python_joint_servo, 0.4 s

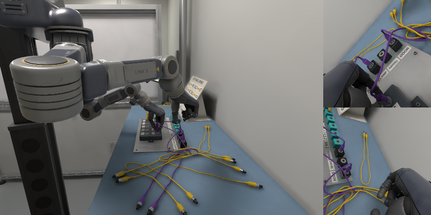R joints 89 77 -93 116 75 -56 3, 419 -289 176, 0 0 -100, 91 42 0, 10, tips 17 29 106, 18 64 108, 6 43 74, -10 40 66, -21 39 59. L joints -33 8 -5 105 -7 -74 6, 415 -32 64, 7 3 -100, -86 51 -4, 1, tips 15 -34 124, 16 -56 125, 7 -45 63, -10 -43 56, -22 -42 51. Torso joints 670. Base. Camera 128 -837 405, 35 90 -26, 93 -36 -1
right.servo_j([1.559, 1.346, -1.629, 2.031, 1.313, -0.973, 0.051])
right.gripper.move(0.010)
right.move_thumb(0.017, 0.029, 0.106)
right.move_index(0.018, 0.064, 0.108)
right.move_middle(0.006, 0.043, 0.074)
right.move_ring(-0.010, 0.040, 0.066)
right.move_little(-0.021, 0.039, 0.059)
left.servo_j([-0.574, 0.141, -0.089, 1.833, -0.125, -1.294, 0.110])
left.gripper.move(0.001)
left.move_thumb(0.015, -0.034, 0.124)
left.move_index(0.016, -0.056, 0.125)
left.move_middle(0.007, -0.045, 0.063)
left.move_ring(-0.010, -0.043, 0.056)
left.move_little(-0.022, -0.042, 0.051)
torso.move(0.670)
base.move(0.000, 0.000, 0.000)

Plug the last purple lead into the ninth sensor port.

right.servo_j([1.556, 1.347, -1.627, 2.029, 1.315, -0.975, 0.052])
right.move_thumb(0.017, 0.030, 0.106)
right.move_index(0.017, 0.064, 0.108)
left.servo_j([-0.572, 0.131, -0.088, 1.818, -0.123, -1.279, 0.109])
left.gripper.move(0.000)
left.move_thumb(0.020, -0.059, 0.114)
left.move_index(0.021, -0.032, 0.114)
left.move_little(-0.022, -0.042, 0.050)
